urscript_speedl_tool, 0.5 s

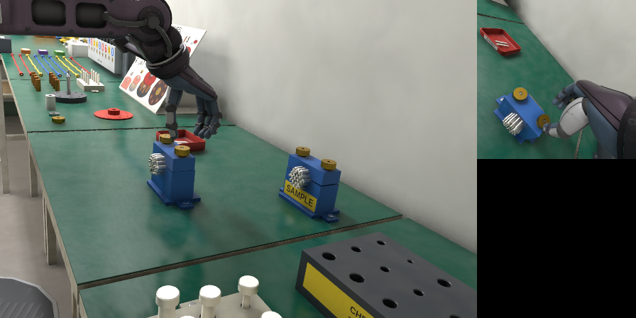R -64 187 663, 0 100 0, 75 0 66, 36, tips 12 15 104, 18 63 105, 3 64 105, -10 64 102, -24 66 92. Base. Camera 312, 4 32 95, 99 -11 0

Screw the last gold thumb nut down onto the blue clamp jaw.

speedl(in_tool([-0.002, -0.014, 0.006, -0.01, -0.01, -0.37]), a=5)
rq_move(140)
set_thumb([0.000, 0.000, 0.000])
set_index([0.000, 0.000, 0.000])
set_middle([0.000, 0.000, 0.000])
set_ring([0.000, 0.000, 0.000])
set_little([0.000, 0.000, 0.000])
set_base([0.000, 0.000, 0.000])
